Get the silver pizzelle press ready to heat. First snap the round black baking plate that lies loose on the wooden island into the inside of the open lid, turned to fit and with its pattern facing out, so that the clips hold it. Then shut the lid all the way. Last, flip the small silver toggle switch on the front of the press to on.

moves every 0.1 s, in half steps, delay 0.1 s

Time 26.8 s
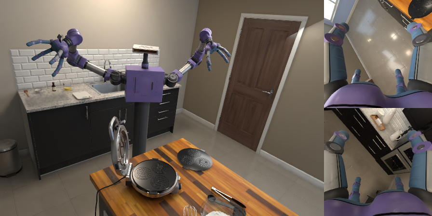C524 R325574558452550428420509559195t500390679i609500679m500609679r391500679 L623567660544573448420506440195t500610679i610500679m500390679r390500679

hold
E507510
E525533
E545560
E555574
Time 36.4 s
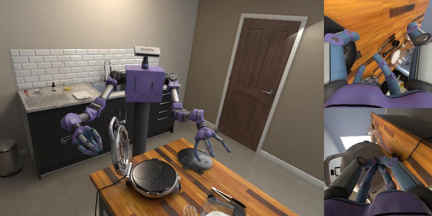C524 R431667470576526441529568567004t500488680i511500681m500512681r489500681 L597687508535571438586450492170t500610679i580500679m500420679r507500665

Rt500506497i491500495m500490495r509500495 L511542474
Ri490500495 L513550468
Rr509500496 L512552472
Rt500506497 L507552481500502500500
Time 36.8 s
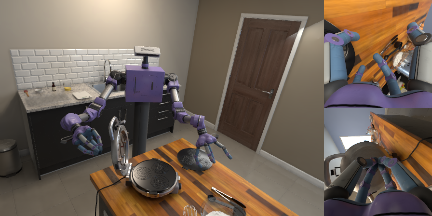C524 R431667470576526441529568567003t500488680i511500681m500511681r489500680 L599696502535571439586450491170t500610679i580500679m500420679r507500665

R500500500 L503546490
Ri491500496 L501536498
Rm499491496 L495522509
L488510522
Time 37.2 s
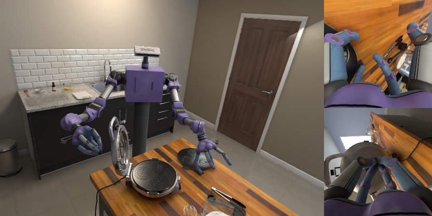C524 R431667470576526441529568567003t500488680i511500681m500511681r489500681 L600705501535571439586450491170t500610679i580500679m499421679r507500665

Rt500505497i492499495m499491495r508499495 L480504534
Rm499492495 L476504543i502498500m503498500
L469504552i503497500m504496500
Rm500493496 L465504561i504496500m505495500
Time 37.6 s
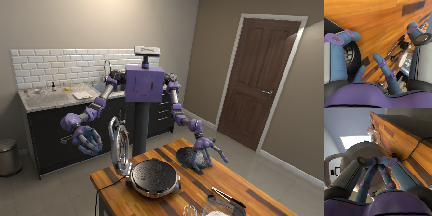C524 R431667470576526441529568567003t500488680i510499680m500510680r489499680 L596705508535571438586450491169t500610679i579501679m499422679r507500665

L461504566i504494500m506494500
Ri493500496r507499496 L461504568i504494500m506494500
Rt500505497m500493496 L460506570m506494500
L460508570m505495500
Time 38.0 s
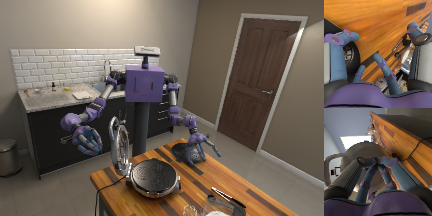C524 R431667470576526441529568567003t500488680i511499680m500511680r489499680 L588704522535570438586450491171t500610679i580499679m501420679r507500665

L461508568i502497500m504496499
Rm499493496 L461508566i502499500m503496499
L467508560i501500500m502497499
L472508550i501501499m501498499
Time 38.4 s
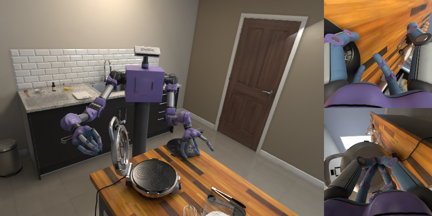C524 R431667470576525441529568567003t500488680i511499680m500511680r489499680 L580704536535570438586450491171t500610679i580499679m501420679r507500665

L476508541
Rt500504497 L481506532
Ri494500496m500494496r507498496 L488504520i503498499m502496500
L495504509i504497500m502495501
